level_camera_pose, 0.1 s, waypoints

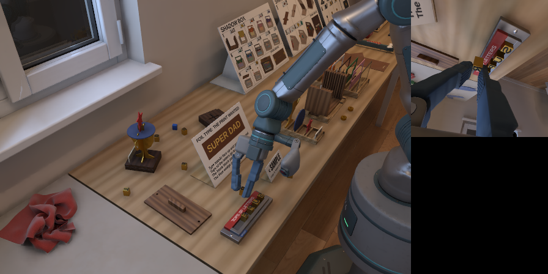R 100 715 698, -30 84 -45, 85 2 -53, 15. Base. Camera 785, -1 60 80, 100 1 0
R525679424470584455585502447015 B500500500

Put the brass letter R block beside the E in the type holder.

R523677408467584456582502442001 B501500500
